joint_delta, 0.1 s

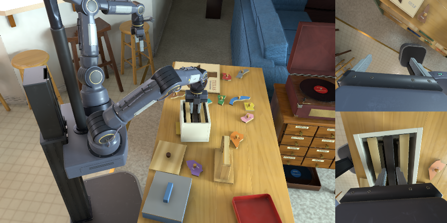R joints -9 55 17 75 -37 65 -32, 550 -47 139, 0 0 -100, 95 -30 0, 28. L joints 22 9 -7 89 -17 74 -25, 381 461 294, 0 0 -100, 0 -100 0, 110. Torso joints 548. Base. Camera 49 -1127 1145, 23 72 -65, 95 -31 0

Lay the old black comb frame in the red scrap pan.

R507511506506482486511472 B500500500
